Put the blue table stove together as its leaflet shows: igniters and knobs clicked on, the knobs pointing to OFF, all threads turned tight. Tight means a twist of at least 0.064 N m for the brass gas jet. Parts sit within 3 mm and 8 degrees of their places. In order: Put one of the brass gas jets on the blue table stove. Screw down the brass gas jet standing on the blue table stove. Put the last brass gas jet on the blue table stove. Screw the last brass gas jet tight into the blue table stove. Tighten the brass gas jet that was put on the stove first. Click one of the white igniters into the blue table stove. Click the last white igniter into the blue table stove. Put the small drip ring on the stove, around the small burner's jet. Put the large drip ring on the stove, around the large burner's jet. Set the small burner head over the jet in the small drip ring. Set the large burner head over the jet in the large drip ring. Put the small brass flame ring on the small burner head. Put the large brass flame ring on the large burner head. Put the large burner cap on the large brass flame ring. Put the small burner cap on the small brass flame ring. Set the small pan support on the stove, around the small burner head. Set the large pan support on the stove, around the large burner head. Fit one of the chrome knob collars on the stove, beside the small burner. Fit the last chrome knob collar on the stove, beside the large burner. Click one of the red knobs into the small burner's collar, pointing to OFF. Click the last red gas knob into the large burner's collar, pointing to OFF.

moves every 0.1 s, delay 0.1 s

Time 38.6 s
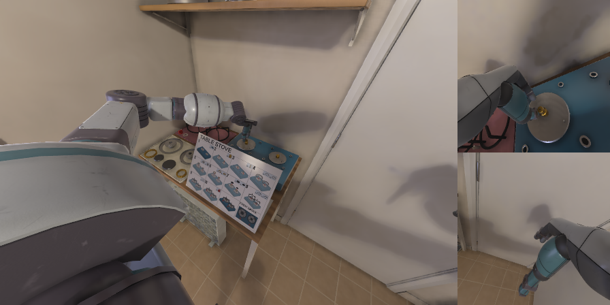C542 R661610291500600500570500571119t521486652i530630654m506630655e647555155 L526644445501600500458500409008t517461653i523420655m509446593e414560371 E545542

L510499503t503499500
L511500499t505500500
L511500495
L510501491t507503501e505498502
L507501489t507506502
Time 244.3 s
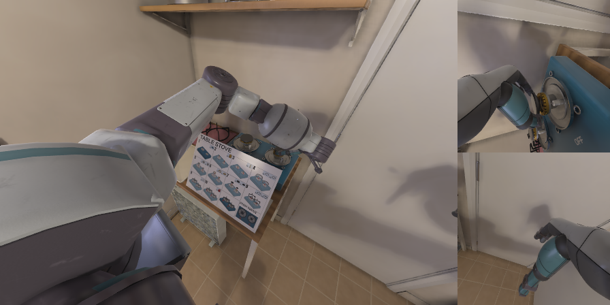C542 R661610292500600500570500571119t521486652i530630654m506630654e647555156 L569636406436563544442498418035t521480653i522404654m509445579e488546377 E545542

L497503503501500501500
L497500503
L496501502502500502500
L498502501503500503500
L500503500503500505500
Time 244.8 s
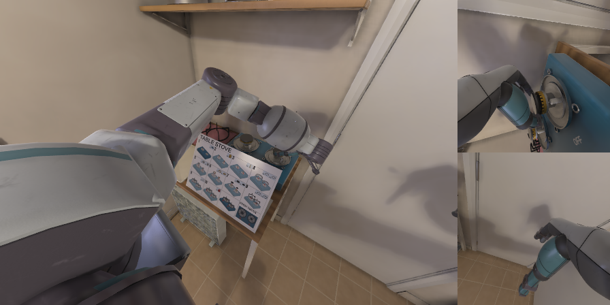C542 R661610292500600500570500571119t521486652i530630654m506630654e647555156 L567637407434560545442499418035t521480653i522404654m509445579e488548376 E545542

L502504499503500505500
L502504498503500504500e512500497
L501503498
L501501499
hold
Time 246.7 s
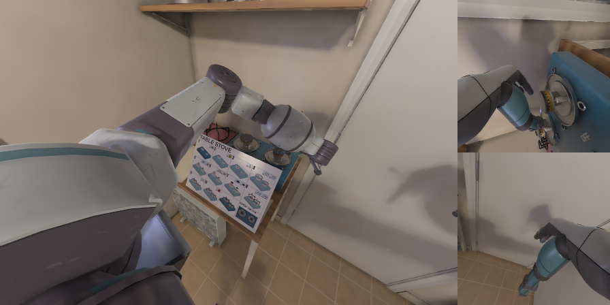C542 R661610291500600500570500571119t521486652i530630654m506630654e647555156 L568630406431555548442498418044t521486653i522398654m509446582e491544376 E545542

Lm500500508
Lm500500507
hold
hold
Lm500500501
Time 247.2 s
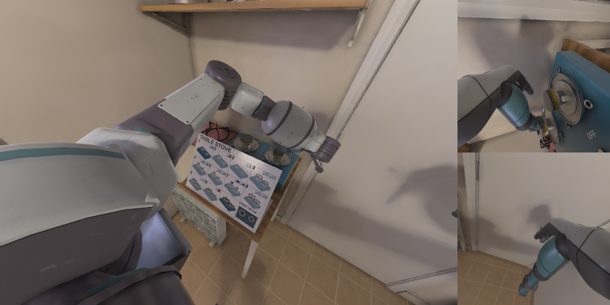C542 R661610291500600500570500571119t521486652i530630654m506630654e647555155 L568628406431555548442498418044t521486653i522398654m509446592e491542376 E545542

hold
Lt500503501i501496501m500500506
Lt500511501i503487501m499496524
Lt500520500i506480500m497471550
Lt501521498i507481499m497434552
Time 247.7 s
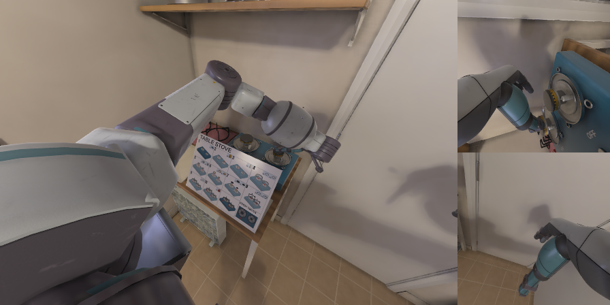C542 R661610291500600500570500571119t521486652i530630654m506630654e647555156 L568628406431555548442498418056t521494654i524389656m508445610e491542376 E545542

Lt501516498i505489499m499438533
Li502493498m500457509
Lt500504499i501496499m500481500
hold
Lm500496500
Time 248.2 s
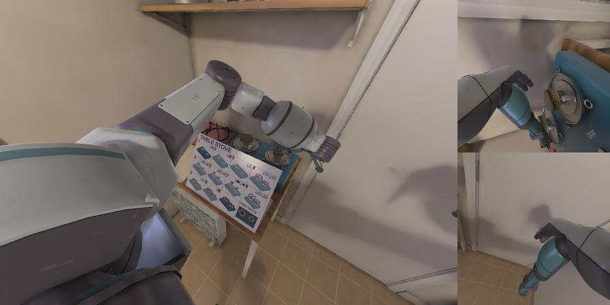C542 R661610291500600500570500571119t521486652i530630654m506630654e647555156 L568628406431555548442498418119t522514652i530370653m506372655e491542376 E545542

hold
hold
L490500505499499499500t500493502i500502501m500502500
L480499510499498497500t500489502i500505501m500505500
L469499515499496496500t500487501i500508501m500508500
L464499517499495494500t499488500i500508500m500510500e463496508
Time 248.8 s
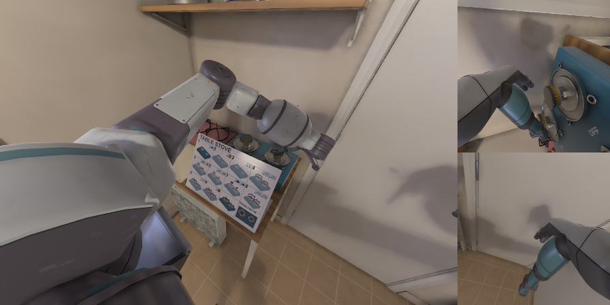C542 R661610291500600500570500571119t521486652i530630654m506630654e647555156 L561628409432557545445499417106t522503654i530379656m506375655e483542378 E545542

L460499519499495494500t499490500i500505499m500511500e459496508
L460498520499495493500t500490500i500503498m500511500e455496507
L459499520498494493500t500490500i500504499m500511500e454499505
L459499520498494492500t500489500i500507500m500510500e453499503
L458499520498494492500t500490500i500509500m500510500e453499501
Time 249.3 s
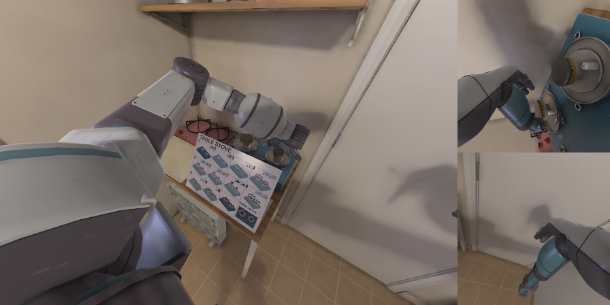C542 R661610291500600501570500571119t521486652i530630654m506630654e647555155 L541628419436567537453504412076t521487654i530388655m506393655e460541381 E545542

L458500520498493492500t500491500i500510500m500511500e453500500
L458498520498493492500t500492500i500510500m500511500e454500498
L459498520498493492500t500492500i500510500m500511500e454500496
L459498520498493491500t500492500i500510500m500511500e453501493
L458499520498493491500t500491500i500511500m500511500e454501492
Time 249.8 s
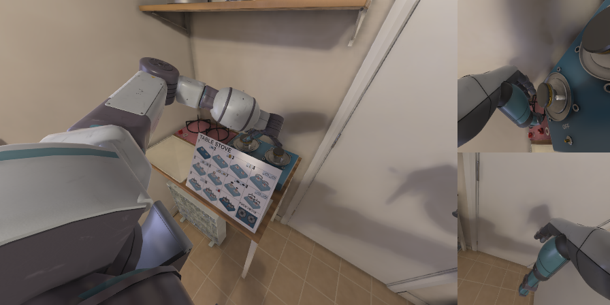C542 R661610291500600500570500571119t521486652i530630654m506630654e647555155 L520628428442577527464506407046t521474654i530404655m506410655e437541379 E545542

L457499520498493491500t500491500i500511500m500505500e455501490
L457500519498493491500t500497500i500511500m500505500e456503489
L458498520499493491500t500496500m500504500e456502487
L458500520498493491500t500499499i500502499m500501499e458503486
L458499520498493491500t500493498i500504498m500502499e460503485
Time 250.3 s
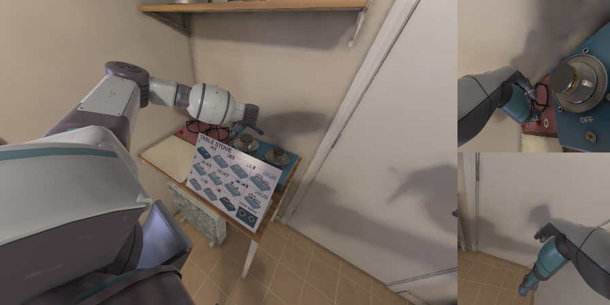C542 R661610291500600500570500571119t521486652i530630654m506630654e647555156 L502628436451585519476508403027t521466654i530418655m506419655e419542375 E545542

L458498520498493491500t500499500i500502500m500501500e461502484
L457499519499493491500t500495499i500505500m500503500e464502484
L457500519498493491500t501492498i500507499m500503499
L458499520498493491500t500502500i500499500m500500501
L458499520498493491500m500499501
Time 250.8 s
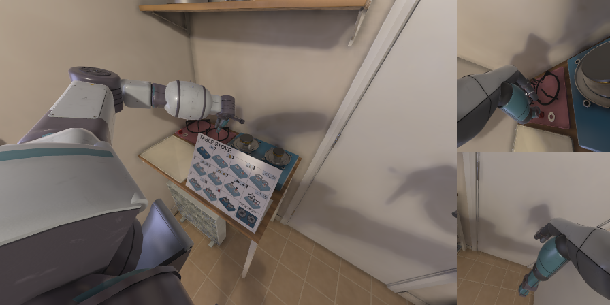C542 R661610291500600500570500571119t521486652i530630654m506630654e647555155 L481627446464593510490507401014t522458651i530425654m506421654e400543366 E545542

L458500519499494491500
L459500520499494491500
L463502525499494492500
L470505531499494492500
L483510536499494492500
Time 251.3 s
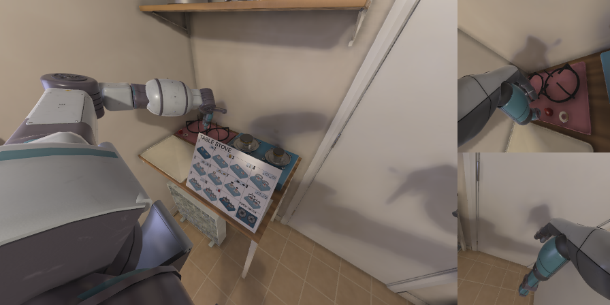C542 R661610291500600501570500571119t521486652i530630654m506630654e647555156 L461628457477597504502505400024t521464653i530420654m506420655e387545359 E545542

L497513540499494492500e521497514
L509515539499495493500
L515514535499495494500
L516514528500496495500
L515511523500497496500
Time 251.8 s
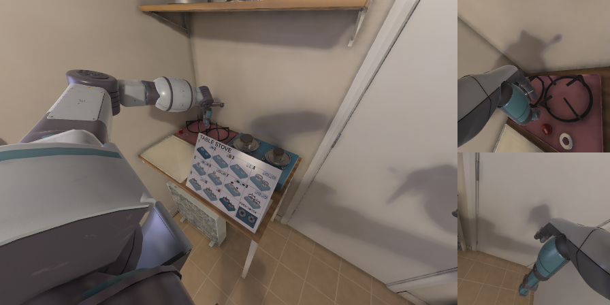C542 R661610291500600500570500571119t521486652i530630654m506630654e647555155 L462635475489599499512500401024t521464653i530420654m506420655e397545365 E545542

L512508517500498497500
L510506512501498498500
L505503507501499499500
hold
hold
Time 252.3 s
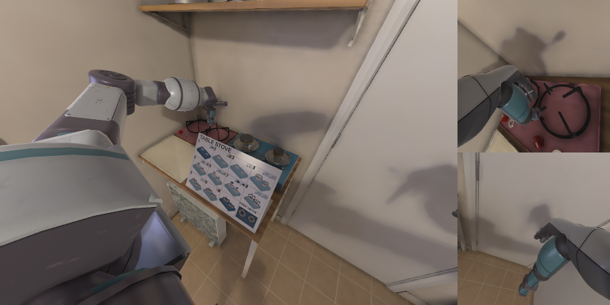C542 R661610291500600500570500571119t521486652i530630654m506630654e647555155 L467639482493600499515500401024t521464653i530420654m506420655e407546370 E545542

hold
hold
L500512500
L500523501
L500529501e510506504
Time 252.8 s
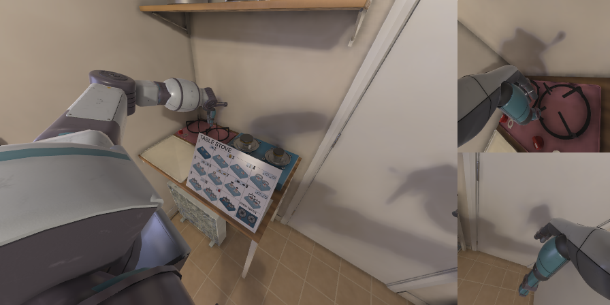C542 R661610291500600500570500571119t521486652i530630654m506630654e647555156 L467641482493600499515500401024t521464653i530420654m506420655e408546370 E545542

L501524501e509504503
L501518500
L499513499
L500507499
L500502500
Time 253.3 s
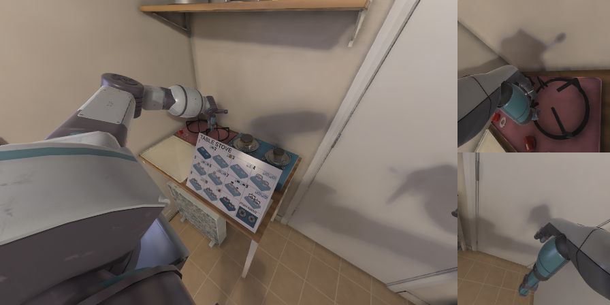C542 R661611292500600500570500571119t521486652i530630654m506630654e647555156 L467652482493600499515500401024t521464653i530420654m506420655e412550372 E545542

hold
Lt500499501i500501501m500502500
Lt500496501i500504501m500506500
Li500505500
Lt500494500i500508500m500506500
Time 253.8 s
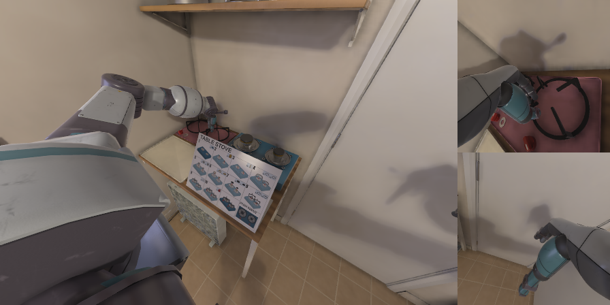C542 R661611292500600500570500571119t521486652i530630654m506630654e647555156 L467652482493600499515500401019t521462654i530422655m506424655e412550372 E545542

Lt500494500i500507500m500506500
Lt500494500i500507500m500506500
Lt500494499i500508499m500506499
Lt500494499m500505499
Lt501491497i500507497m500503498
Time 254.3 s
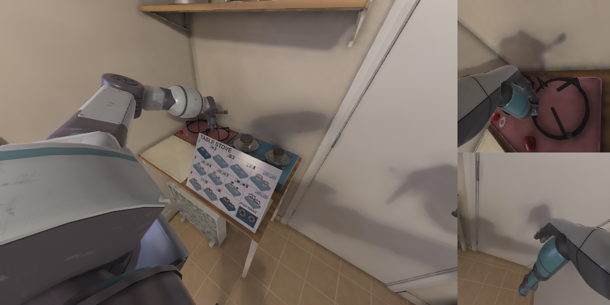C542 R661611292500600500570500571119t521486652i530630654m506630654e647555156 L467652482493600499515500401003t521455654i530432655m506432655e412550372 E545542

Lt502481493i500512495m501505497
Lt503473489i499516492m501508495
Li499516493
Li499517493m500509496
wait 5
L500499500
hold
hold
L500490500
L500481500
L500473499
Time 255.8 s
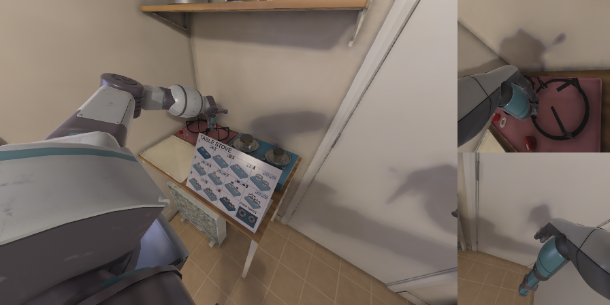C542 R661611291500600500570500571119t521486652i530630654m506630654e647555155 L467650482493600499515500401000t522453653i530433655m505433654e412549372 E545542

L500472499
L500475499
L500483500
L500491500
hold
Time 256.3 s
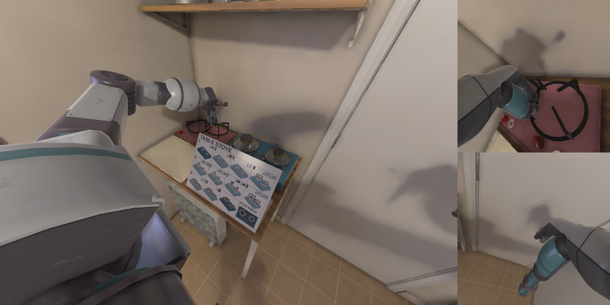C542 R661611292500600500570500571119t521486652i530630654m506630654e647555156 L467639482493600499515500401000t522453653i530433655m505433654e408547370 E545542

hold
hold
hold
L496489493500503499500
L491478485500506499500
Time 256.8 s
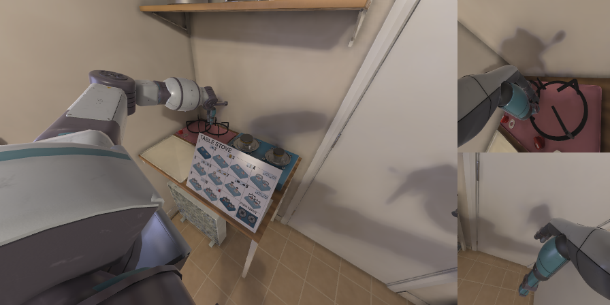C542 R661610292500600500570500571119t521486652i530630654m506630654e647555156 L467638482493600499515500401000t522453653i530432655m505433654e408546370 E545542

L484466478500509499500
L482461473500511499500
L480457471500513500500
L482456470499515500500
L489457468499515500500
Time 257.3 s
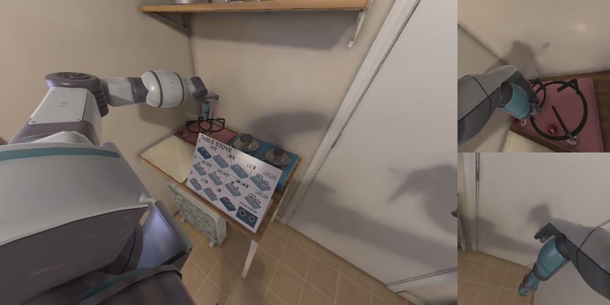C542 R661610292500600501570500571119t521486652i530630654m506630654e648555156 L460621471493600501497501400000t522453653i530432655m505433654e390544360 E545542

L500460466499516499500
L519468466499517499500
L535477468498517499500
L547488472498517500500
L551495477499518500500
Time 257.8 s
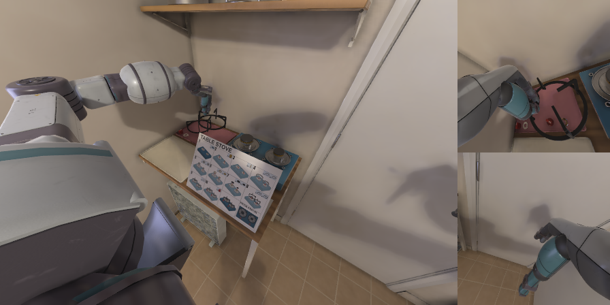C542 R661610292500600500570500571119t521486652i530630654m506630654e648555156 L467605454493600503469501405000t522453653i530433655m505433654e377544350 E545542

L553499479499518500500
L553498480499518499500t502476491i499519492m501507497
L553498479499518499500e518494515
L552499478499519499500e521492516
L554498478500519499500
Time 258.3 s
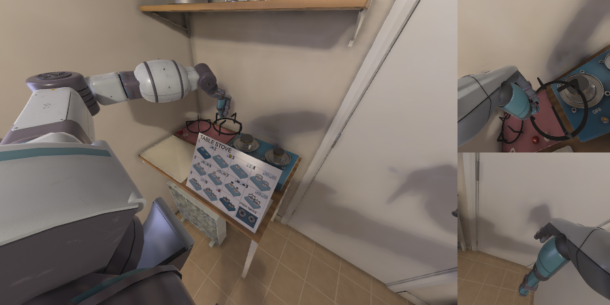C542 R661610291500600500570500571119t521486652i530630654m506630654e647555155 L494605443494600504438500421000t522453653i530433655m506433654e386542357 E545542

L555497479500519499500
L552499480499518499500
L552500480499518499500
L551500480499517500500
L552499480500517500500
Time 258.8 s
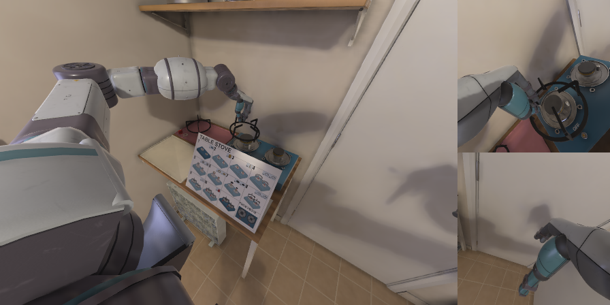C542 R661610291500600500570500571119t521486652i530630654m506630654e647555155 L521604432495600506417499445000t522453653i530433655m506433654e399539366 E545542

L552498480500517499500e534493516
L552499479499516499500e535493515
L552499479499516499500e538494515
L552500479499515500500e540496514
L551502480500514500500e541498513
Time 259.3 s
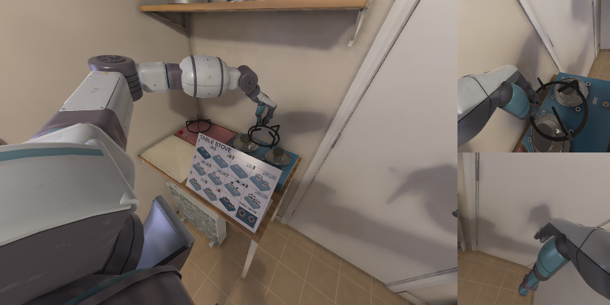C542 R661610291500600500570500571119t521486652i530630654m506630654e647555155 L545604423497600507405499468000t522453653i530433655m506433654e414536373 E545542

L550505481500513499500e542500512
L542517483499512499500e537505510
L532527487499510499500
L518529493500506499500
L507529496
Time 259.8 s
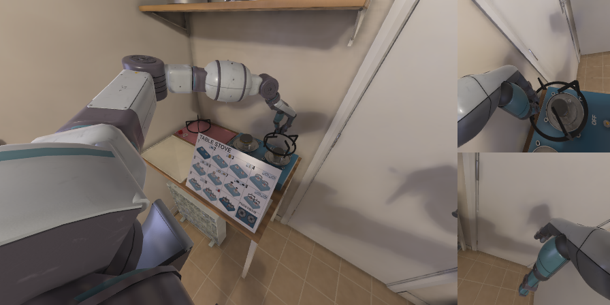C542 R661610291500600500570500571119t521486652i530630654m506630654e647555155 L566612415498600507401499488000t522453653i530433655m506433654e433537378 E545542

L501523499
L499517499
L500508500
hold
L500499500
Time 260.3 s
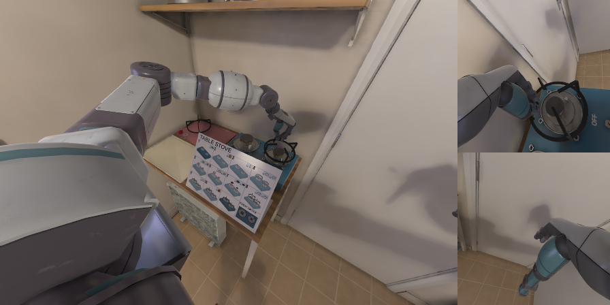C542 R661610291500600500570500571119t521486652i530630654m506630654e647555155 L567622415499600507401500489000t522454653i530433655m506433654e436542379 E545542

hold
hold
hold
L500499499
L500501498499499500500
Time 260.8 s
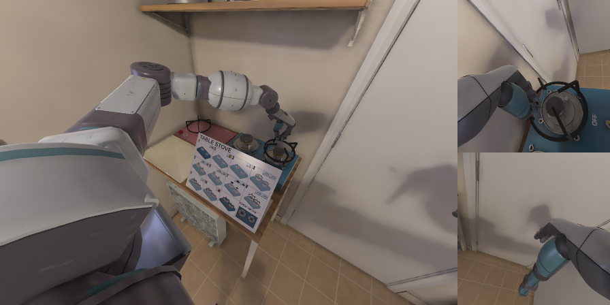C542 R661610291500600500570500571119t521486652i530630654m506630654e647555155 L567622415499600507401500489000t522454653i530433655m506433654e436542379 E545542

L500503497499498500500
L500504498500498500500e501497500
L500503499
L500503500
L499504500
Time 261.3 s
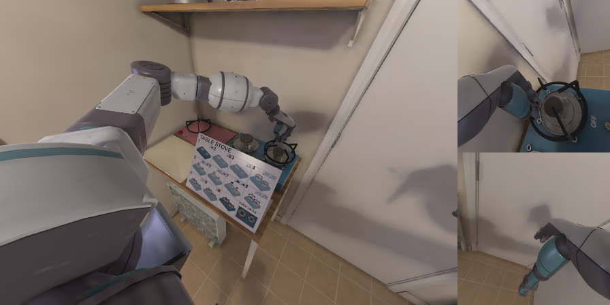C542 R661610291500600500570500571119t521486652i530630654m506630654e647555155 L567624414499600507401500487000t522454653i530433655m506433654e436542379 E545542

L500505500
L500503500
L500504500
L500504499
L500504499
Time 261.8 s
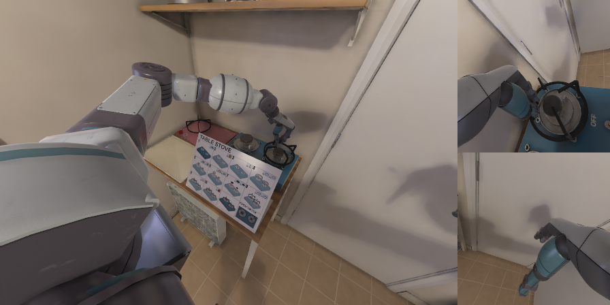C542 R661610291500600500570500571119t521486652i530630654m506630654e647555155 L567626414499600507401500487000t522454653i530433655m506433654e437543379 E545542

L500503499
L500504500499500500500
L500504501
L499505501498500499500
L499505501497500499500
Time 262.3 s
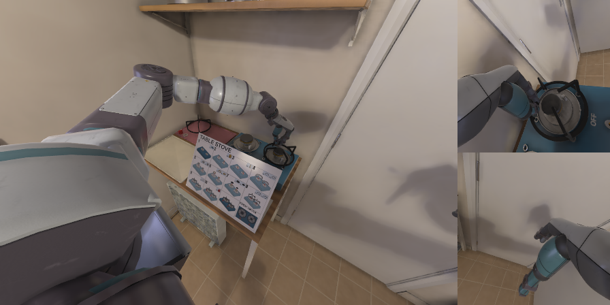C542 R661610291500600500570500571119t521486652i530630654m506630654e647555155 L567629415499600506401500487000t522453653i530433655m506433654e437544379 E545542

L498506502496500498500
L500498499500500500500
L501495498
hold
hold
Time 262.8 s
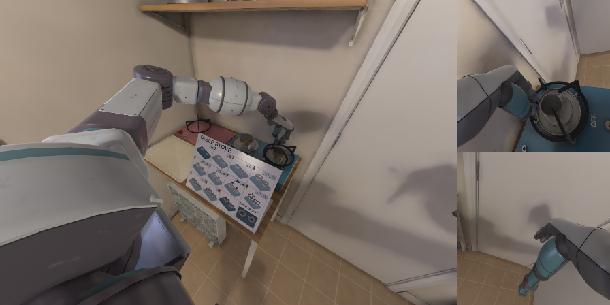C542 R661610291500600500570500571119t521486652i530630654m506630654e647555156 L567629415500600505401501486000t522454653i530433655m506433654e437545379 E545542

hold
hold
L499499501497500499500
L496501506493498496500
L494503510491498495500
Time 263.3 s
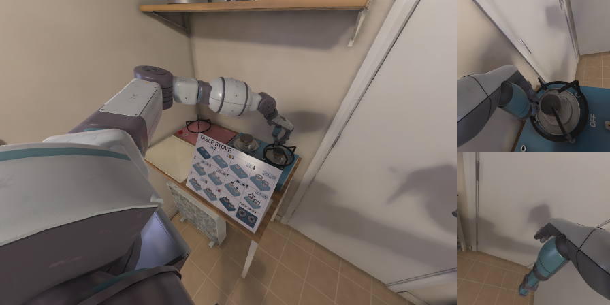C542 R661610291500600500570500571119t521486652i530630654m506630654e647555156 L567629415502600501401502486000t522454653i530433655m506433654e436546379 E545542

L496503508494499496500
L500501502
L501500498500499499500
L499501497500498500500
L497501498
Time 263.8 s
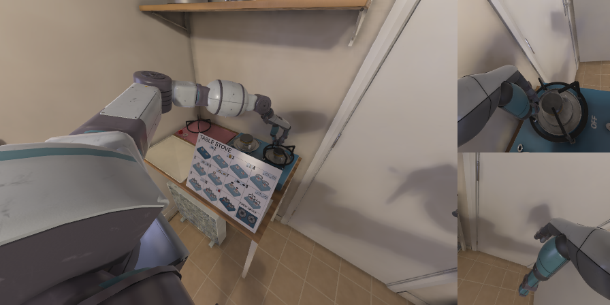C542 R661610291500600500570500571119t521486652i530630654m506630654e647555155 L566631417506600496401505484000t522454653i530433655m506433654e435548379 E545542

L498501500499500500500t503475490
L499501501499502500500
L501502502
L501502502500500500500
L501502501500498500500
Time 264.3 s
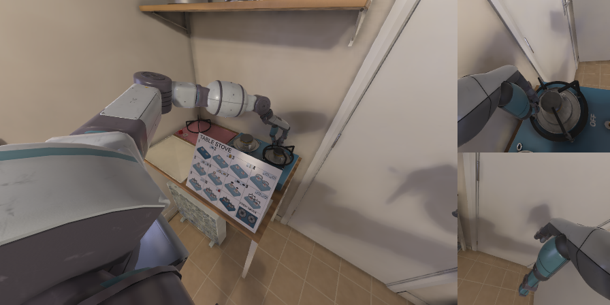C542 R661610291500600500570500571119t521486652i530630654m506630654e647555155 L566632417505600496401505485000t522454653i530433655m506433654e435549379 E545542

L501501499
hold
L500498499500501500500
L499499499
hold
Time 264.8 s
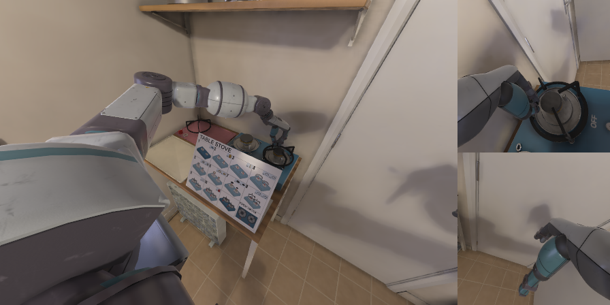C542 R661610291500600500570500571119t521486652i530630654m506630654e647555155 L566632417505600496401505484000t522454653i530433655m506433654e435549379 E545542

hold
L500500500t503477491i499517492m500506497
L500501500t501490497i499508497m500503499
Lt500501500i499500500m501500500
Li500499500m500499500
L499498500
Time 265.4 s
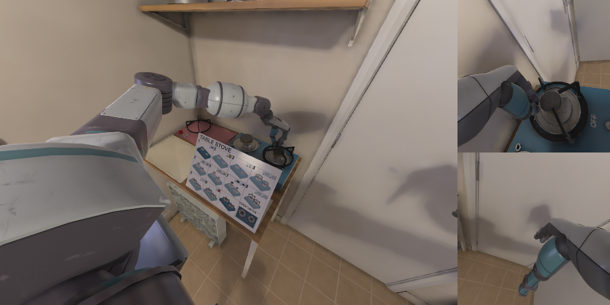C542 R661610291500600500570500571119t521486652i530630654m506630654e647555155 L566633417505600496401505484003t521456653i530432655m506432655e435549379 E545542

Lt500500499i500499500m500499500
Lt500501500i500498500m500498500
Lt500504500i500496500m500496500
L500500500m500497499
Lt500499500i500499500m500500499
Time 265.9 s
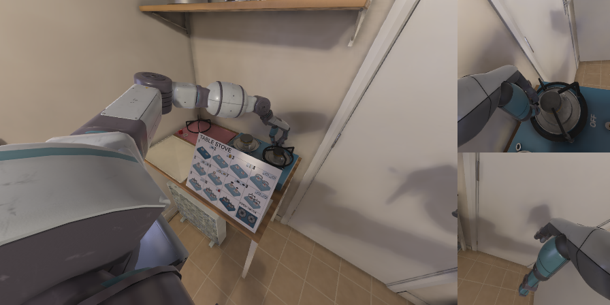C542 R661610291500600500570500571119t521486652i530630654m506630654e647555156 L566632417505600496401505484011t521459653i531428655m506427654e435549379 E545542

L498492501500498500500t500501500i499497500m500497500
L494480504500495500500t500505500i499494499m500494500
L482475512500492500500t500506500i500492499m500492500
L467482522500490501500i500495500e473489494
L455493530500488502500t500502500e470492493
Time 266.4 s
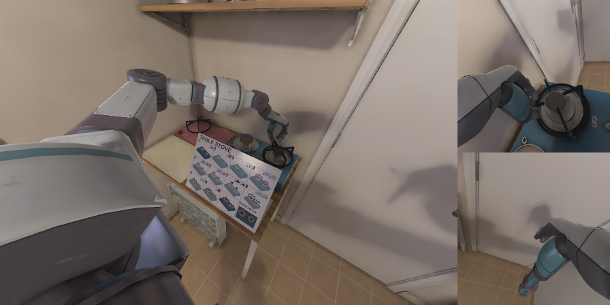C542 R661610291500600500570500571119t521486652i530630654m506630654e647555156 L559625422505600497403504474023t521463653i530420654m506420654e428546378 E545542

L452499533500487501500e469495492
L453503532500486501500e470498491
L453506532501485502500e473499491
L453505532501485502500e475499491
L452505532501484502500e477499491
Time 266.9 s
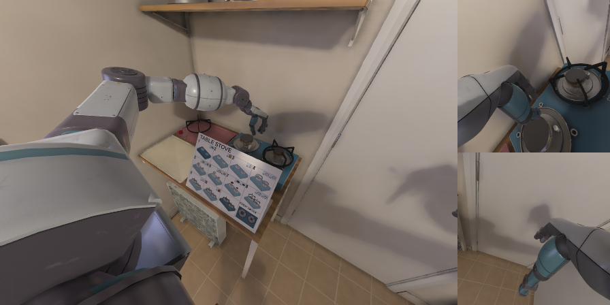C542 R661610291500600501570500571119t521486652i530630654m506630654e647555155 L535626438504600498413502451024t521464653i530420655m506419654e414545373 E545542

L452506532501484502500e478500491
L453505532501484501500e481500492
L452507533500483502500
L453505533500483502500
L453506532501483502500
